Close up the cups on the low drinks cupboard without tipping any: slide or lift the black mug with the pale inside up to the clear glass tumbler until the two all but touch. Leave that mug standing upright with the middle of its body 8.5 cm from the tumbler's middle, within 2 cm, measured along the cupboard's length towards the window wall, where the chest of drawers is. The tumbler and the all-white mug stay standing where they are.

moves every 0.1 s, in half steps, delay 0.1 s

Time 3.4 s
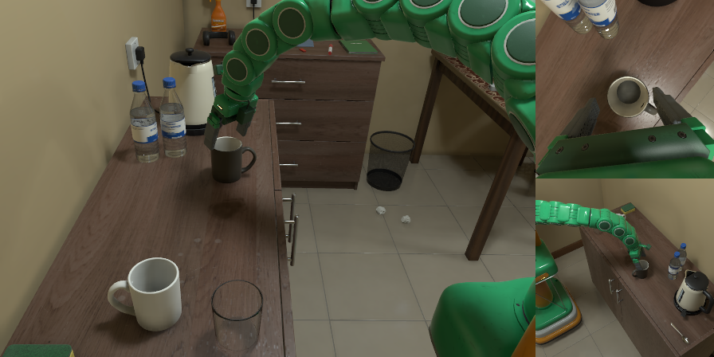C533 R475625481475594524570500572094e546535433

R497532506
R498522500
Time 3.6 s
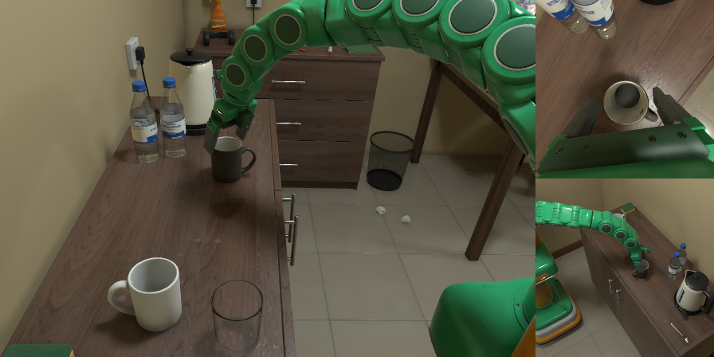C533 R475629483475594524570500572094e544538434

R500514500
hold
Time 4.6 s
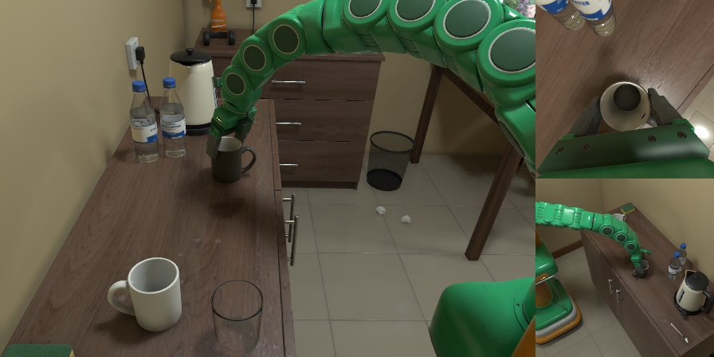C533 R475632483475594524570500572078e544540434

R500476498
R503472494
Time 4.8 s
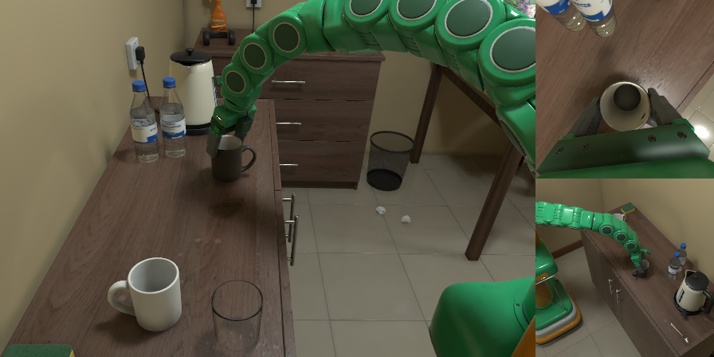C533 R475631483475594524570500572078e544539434

R503480494
R500492498
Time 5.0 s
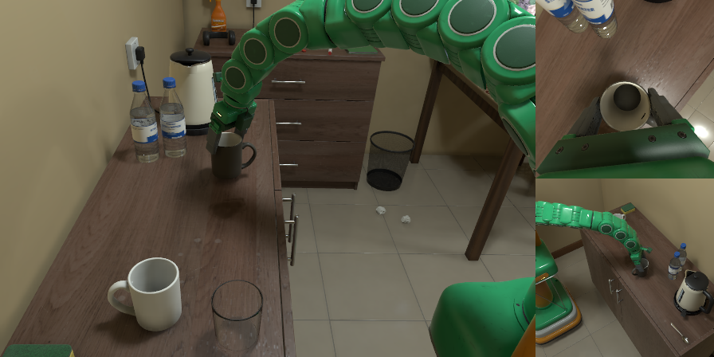C533 R475628482475594524570500572078e545538433

hold
hold
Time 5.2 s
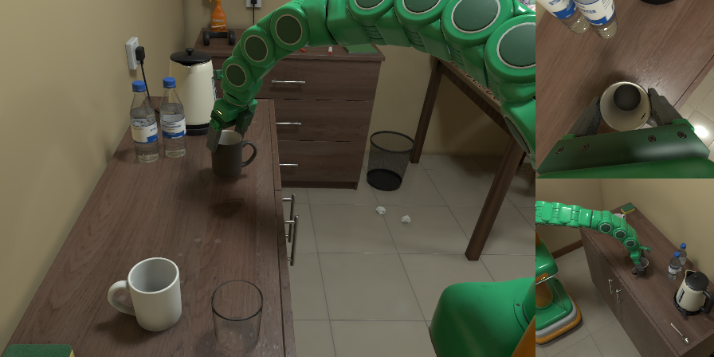C533 R475627482475594524570500572078e545537433

R504496482
R505496462
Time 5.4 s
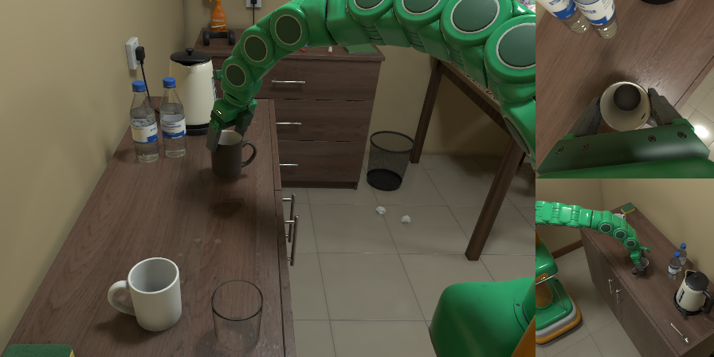C533 R475627482475594524570500572078e545537433

R507498444500502500500
R510496433
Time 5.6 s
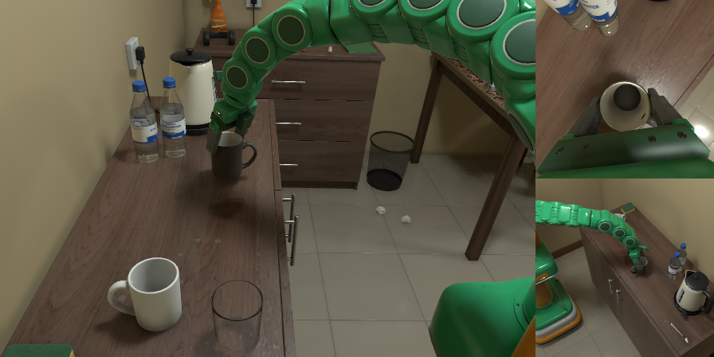C533 R475627478475594525570500572078e546536432

R513496421498502500500
R514498409498502500500
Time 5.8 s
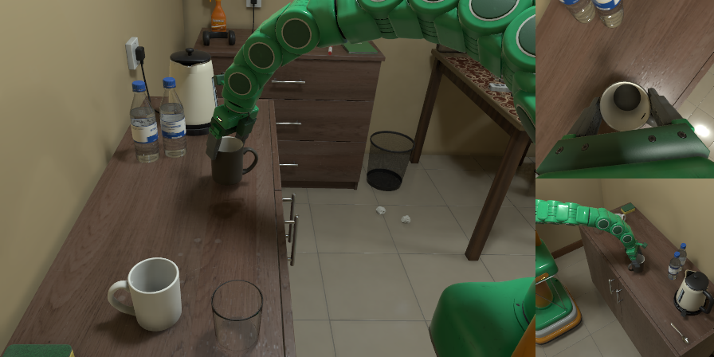C533 R476627471475594525571500571078e548533430

R515498399498504500500e502462452
R513494395500504500500
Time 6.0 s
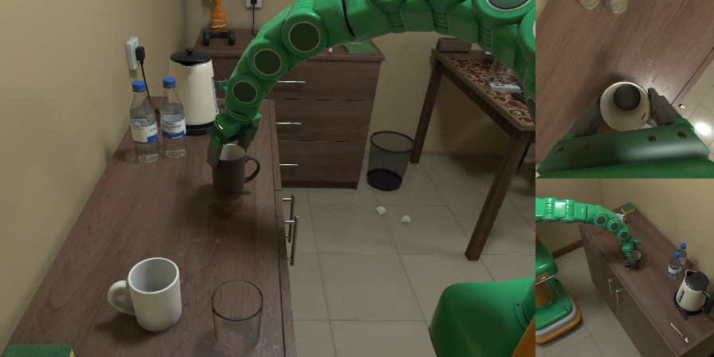C533 R478627462475594525571500570078e550530427

R517496395500504498500
R518498391498504498500
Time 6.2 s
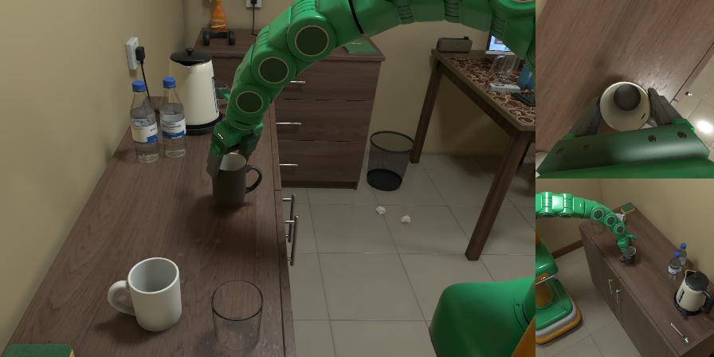C533 R479627451475593526572500569078e550525421

R513498393
R514498391498504500500
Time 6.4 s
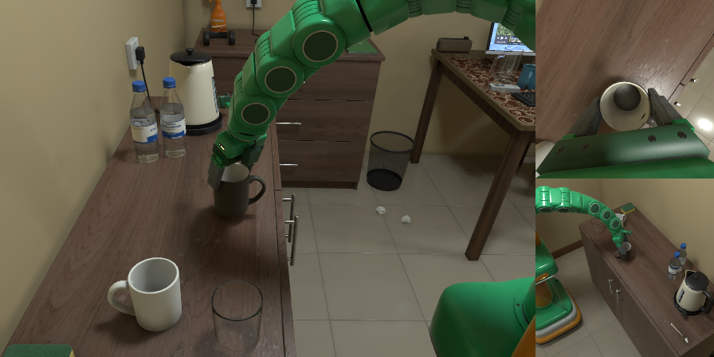C533 R481627439476594526573500568078e549522413

R513494395500504500500
R515496393500504498500e492476411
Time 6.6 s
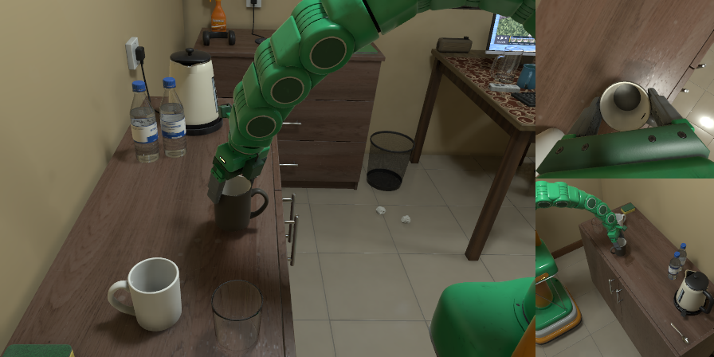C533 R482627428476594526574500567078e549519405

R516498391500504498500e490480407
R515498395498504500500e494484413
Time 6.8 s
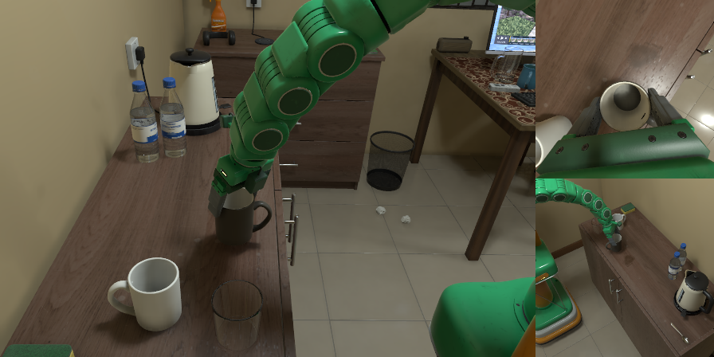C533 R483627416477594527575500566078e548517396

R513498399498502500500
R510498411500502500500
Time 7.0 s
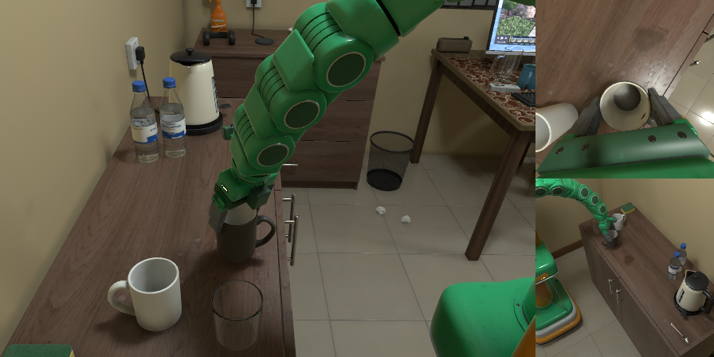C533 R485627405477594527576500565078e547515386

R509504424
R505510438
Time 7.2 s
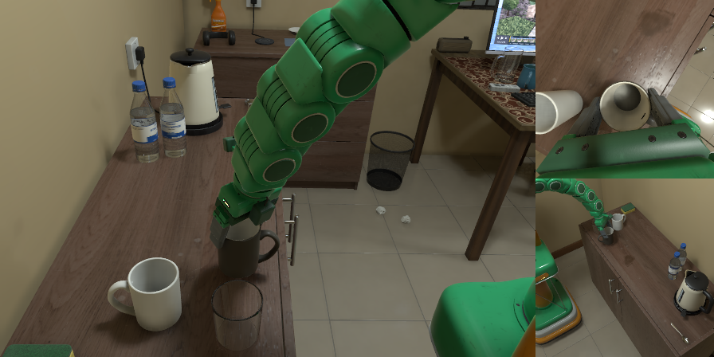C533 R486627395478594527577500564078e547514378

R504516454
R503518470
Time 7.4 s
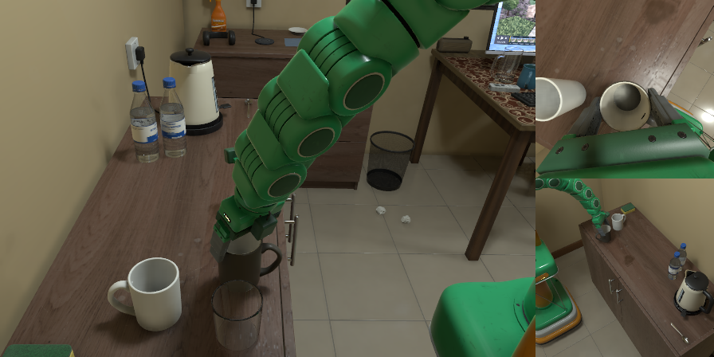C533 R487629388477594527577500564078e546514372

R503514484
R503510492
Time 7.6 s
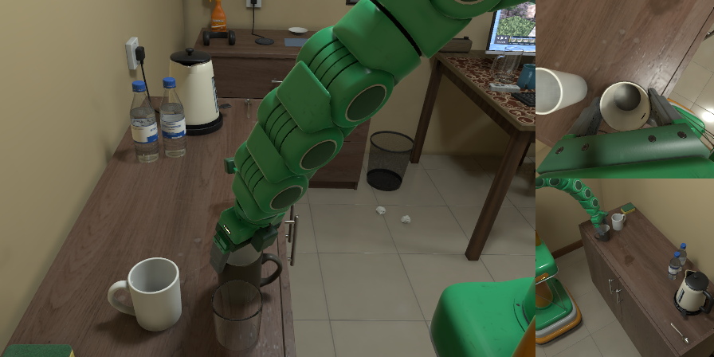C533 R487631385477594527577500564078e545515369

hold
hold
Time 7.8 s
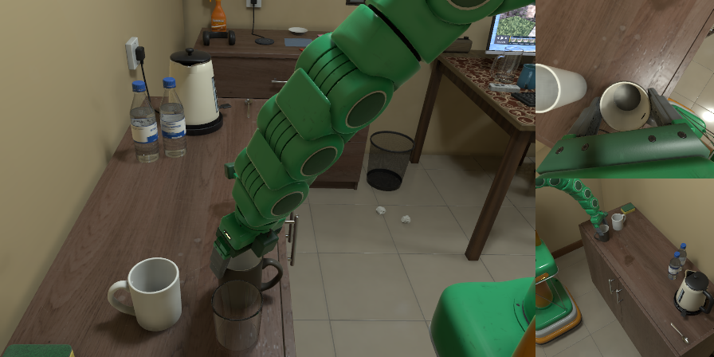C533 R487632384477594527577500564078e545516368

hold
R500500500500500500516
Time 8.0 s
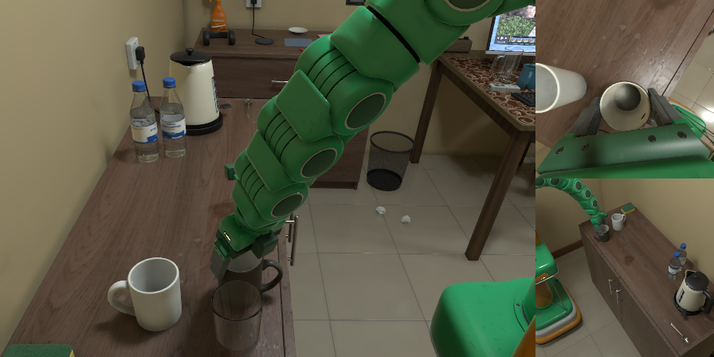C533 R487632384477594527577500564078e544516368

hold
hold
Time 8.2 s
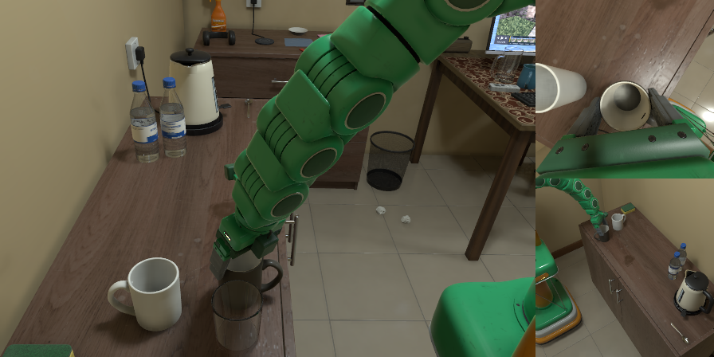C533 R487632384477594527577500564086e544516368

hold
R500492500
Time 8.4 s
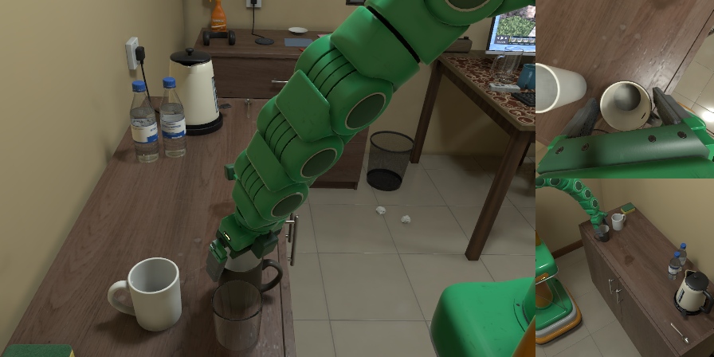C533 R487632384477594527577500564094e544516368

R500478500
R500462500
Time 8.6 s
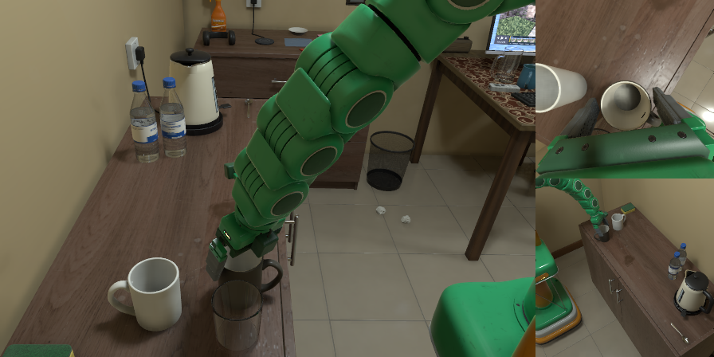C533 R487632384477594527577500564094e545516368

R500448500
R506432499
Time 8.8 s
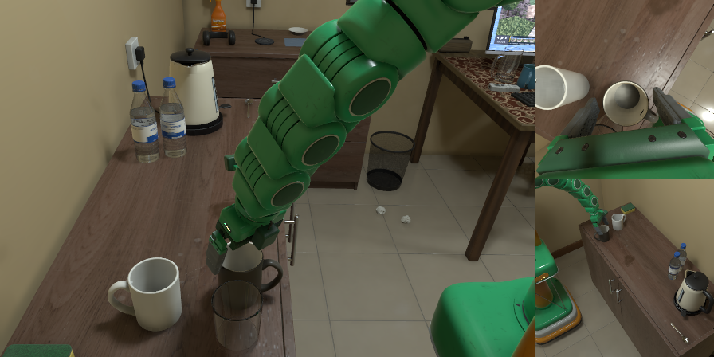C533 R488627384477594527577500564094e547513369

R516418497498500498500
R535416495
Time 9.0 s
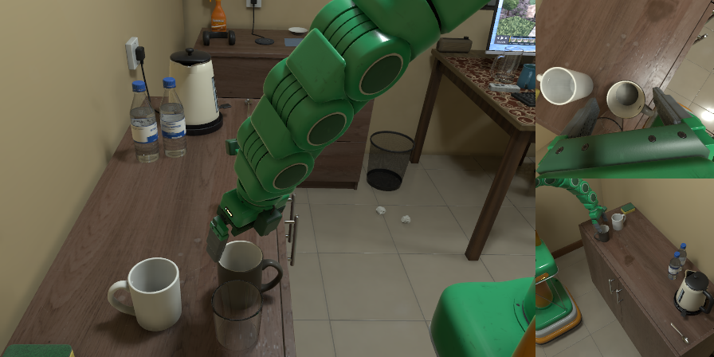C533 R489619384477594527577500564094e551509371

R555420491498500498500e575450511
R565434490498500498500e578456507
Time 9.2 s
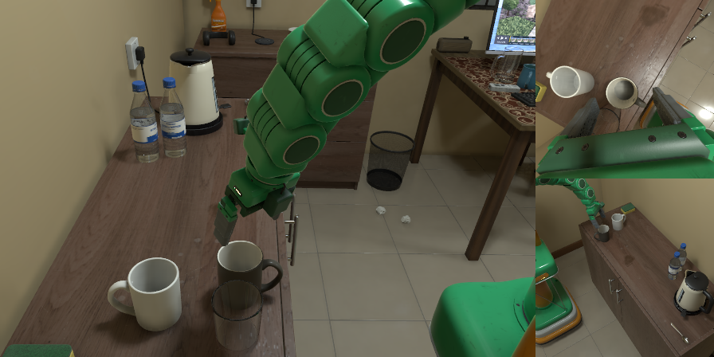C533 R493610383478594526576500564094e557504373

R561446491498500498500e570464508
R551460494e553474509
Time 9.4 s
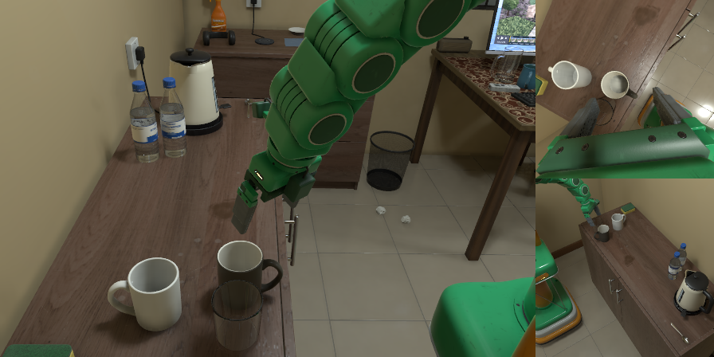C533 R500603382478594525576501565094e566499374

R539470495498502496500e540482507
R525480494
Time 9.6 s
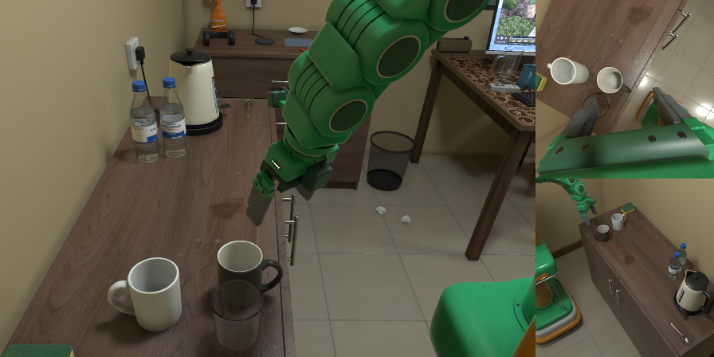C533 R505599381479594525576500564094e573496375

R512492497
hold
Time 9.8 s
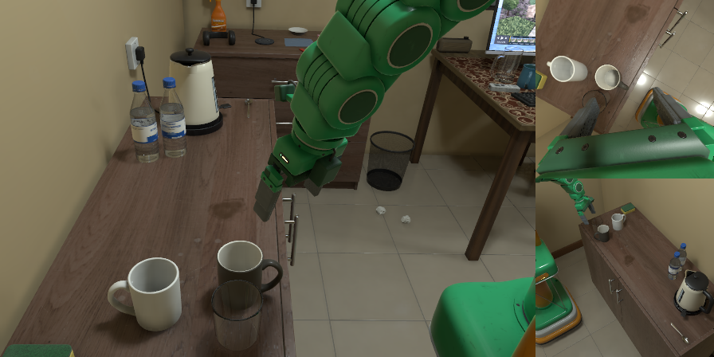C533 R507597381479595524577500564094e576495375

hold
hold
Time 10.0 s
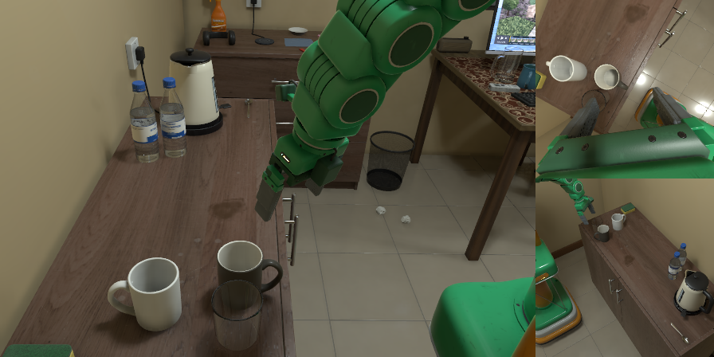C533 R507597381480595524577500564094e576495375

hold
hold
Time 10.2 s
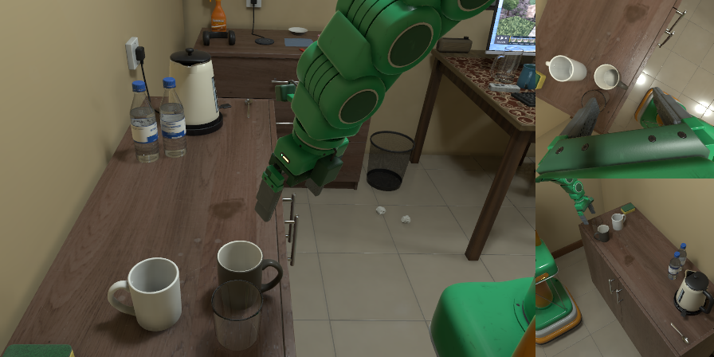C533 R507597381480595524577500564094e576495375

hold
hold
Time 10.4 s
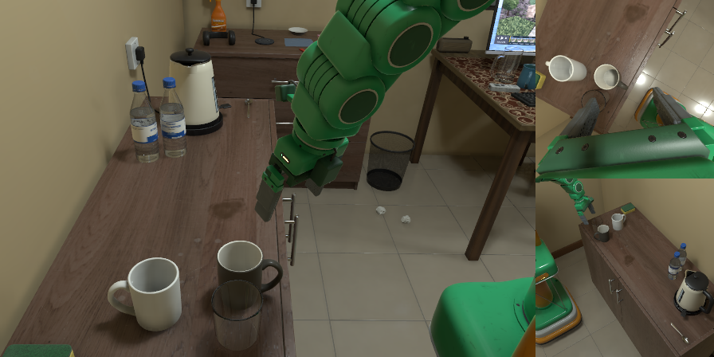C533 R507597381480595524577500564094e576495375

hold
hold
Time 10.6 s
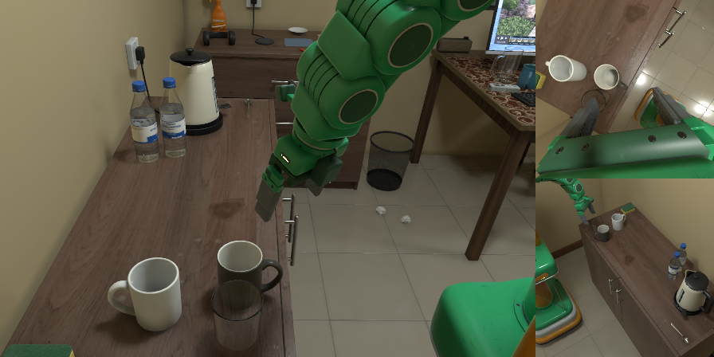C533 R507597381480595524577500564094e576495375

hold
hold
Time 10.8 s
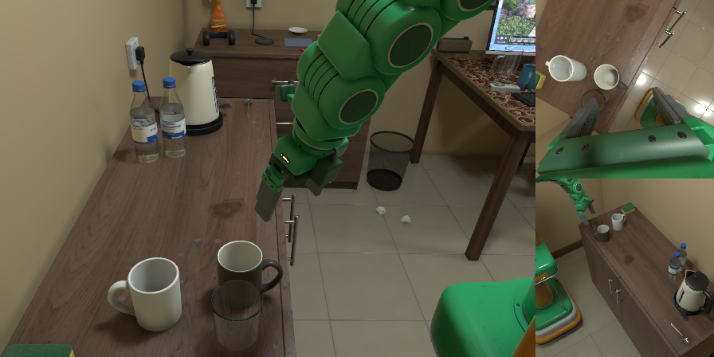C533 R507597381480595524577500564094e576495375

done
